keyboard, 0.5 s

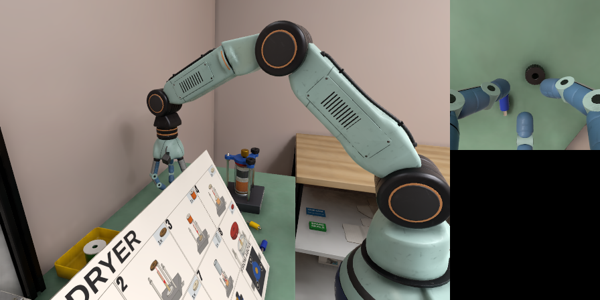R -158 377 715, 2 100 0, -93 2 37, 35, tips 0 -26 147, 22 13 147, -22 13 146. Base. Camera 448, 1 35 94, 100 -3 0

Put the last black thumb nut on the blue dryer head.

> a10 f26 s3 q5 x1
